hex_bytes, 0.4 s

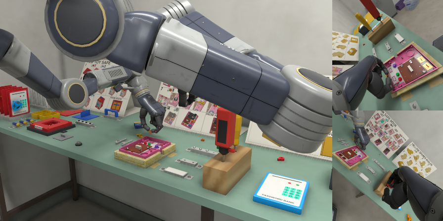R 54 187 709, 0 100 0, 42 0 91, 4, tips 18 33 106, 18 61 108, 6 44 74, -10 40 66, -21 39 59. L -58 364 1018, -5 100 3, -82 -6 57, 2, tips 18 -34 107, 18 -57 108, 7 -45 63, -10 -43 56, -22 -42 51. Base. Camera 428, 0 27 96, 100 1 0

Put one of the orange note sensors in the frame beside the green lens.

800800800800800800F3F8008008008008008008008008008008008008008008008057E98E37FA7FD817FFF800800800800800800800800800800800800800800800800800800
